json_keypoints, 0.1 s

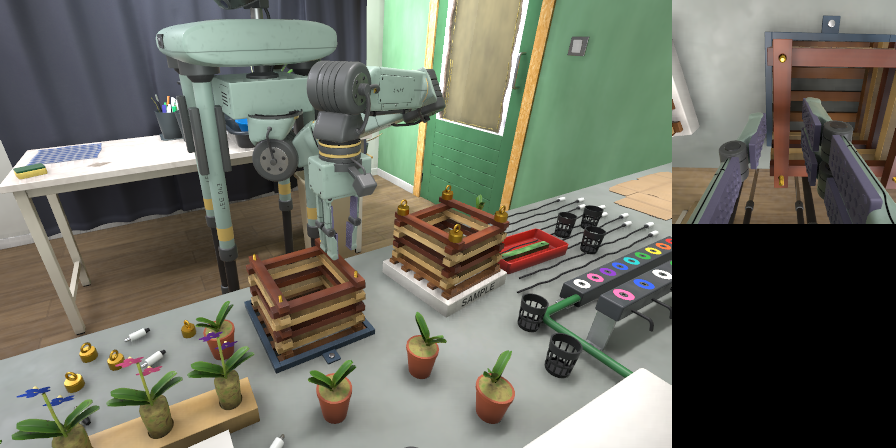R 618 -39 156, 0 0 -100, 1 -100 0, 30. Base. Camera 1097 -298 471, -79 41 -46, 47 88 -1
{"arm": {"points": [618.0, -38.1, 276.2, 618.2, -13.8, 156.2, 618.5, -63.3, 156.3]}, "base": [0.0, 0.0, 0.000]}

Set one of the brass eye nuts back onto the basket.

{"arm": {"points": [615.2, -68.6, 296.5, 613.7, -40.4, 176.5, 615.5, -96.6, 176.5]}}
